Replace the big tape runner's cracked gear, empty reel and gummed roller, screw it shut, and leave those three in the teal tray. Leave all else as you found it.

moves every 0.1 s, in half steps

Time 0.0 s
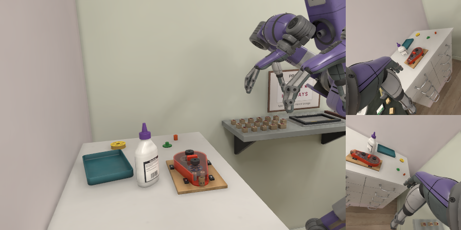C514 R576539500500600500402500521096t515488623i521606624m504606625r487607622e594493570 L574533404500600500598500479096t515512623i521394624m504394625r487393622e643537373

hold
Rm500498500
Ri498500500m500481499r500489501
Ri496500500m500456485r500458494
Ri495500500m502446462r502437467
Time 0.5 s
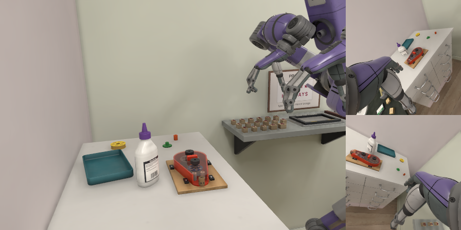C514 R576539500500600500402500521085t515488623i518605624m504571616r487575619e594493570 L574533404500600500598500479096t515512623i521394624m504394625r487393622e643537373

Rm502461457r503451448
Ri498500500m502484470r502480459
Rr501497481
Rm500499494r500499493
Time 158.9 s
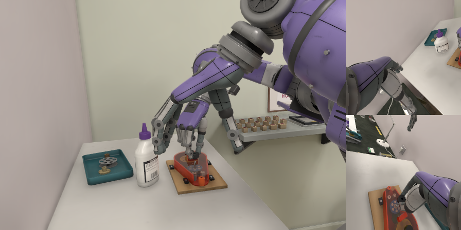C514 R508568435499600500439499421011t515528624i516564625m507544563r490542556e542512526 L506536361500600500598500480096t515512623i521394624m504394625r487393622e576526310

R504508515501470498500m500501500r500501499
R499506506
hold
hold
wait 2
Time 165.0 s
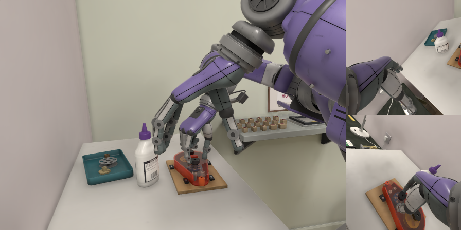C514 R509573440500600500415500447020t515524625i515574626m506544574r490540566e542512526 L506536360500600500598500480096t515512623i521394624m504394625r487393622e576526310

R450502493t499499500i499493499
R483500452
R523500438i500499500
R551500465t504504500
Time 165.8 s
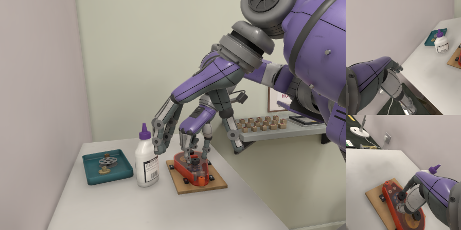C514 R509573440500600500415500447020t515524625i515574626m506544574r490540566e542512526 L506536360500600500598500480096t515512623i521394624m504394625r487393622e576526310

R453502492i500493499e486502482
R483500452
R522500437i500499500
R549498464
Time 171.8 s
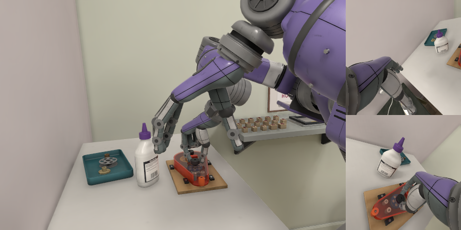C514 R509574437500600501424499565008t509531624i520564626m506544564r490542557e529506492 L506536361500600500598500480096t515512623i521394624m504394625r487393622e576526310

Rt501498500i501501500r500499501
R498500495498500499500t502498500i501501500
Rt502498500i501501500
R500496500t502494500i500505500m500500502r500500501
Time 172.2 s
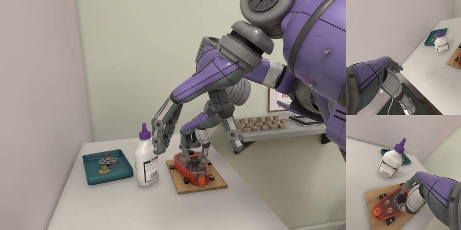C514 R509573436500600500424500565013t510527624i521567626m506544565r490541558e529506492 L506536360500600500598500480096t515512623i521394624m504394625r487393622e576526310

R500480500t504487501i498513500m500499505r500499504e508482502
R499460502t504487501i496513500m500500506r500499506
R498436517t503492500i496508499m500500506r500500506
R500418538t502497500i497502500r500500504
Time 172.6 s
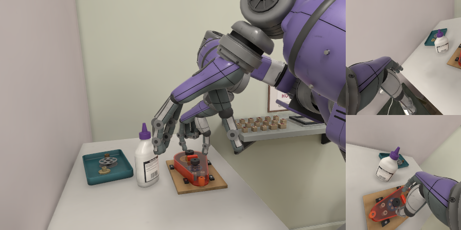C514 R509564438500600500424500565032t514515624i517579625m506544572r490540564e531502494 L506536360500600500598500480096t515512623i521394624m504394625r487393622e576526310

R500418564500502500500i498500500
R499432580m500500501
R498444581500502500500
R498452572
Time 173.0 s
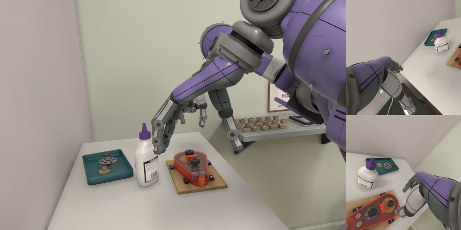C514 R508550454500600499424500566033t515514625i516579626m506544574r490540565e539497510 L506536361500600500598500480096t515512623i521394624m504394625r487393622e576526310

R501466549502502501500
R499478529
R499492511
Re504494500
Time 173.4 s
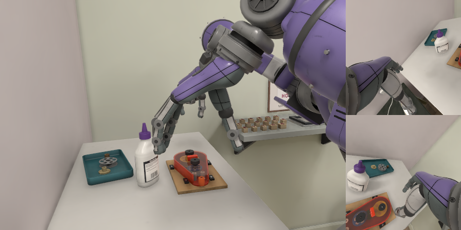C514 R508546459500600500425500566033t515514625i515579626m506544574r490540566e543496516 L506536360500600500598500480096t515512623i521394624m504394625r487393622e576526310

R500500500
hold
hold
hold
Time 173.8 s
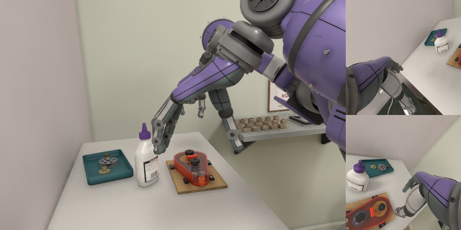C514 R508546459500600500425500566033t515514625i515579626m506544574r490540566e544495516 L506536360500600500598500480096t515512623i521394624m504394625r487393622e576526310

hold
hold
hold
hold
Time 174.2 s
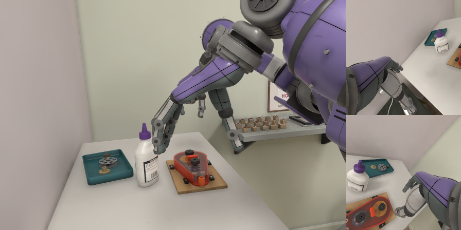C514 R508546459500600500425500566033t515514625i515579626m506544574r490540566e544495516 L506536360500600500598500480096t515512623i521394624m504394625r487393622e576526310

done
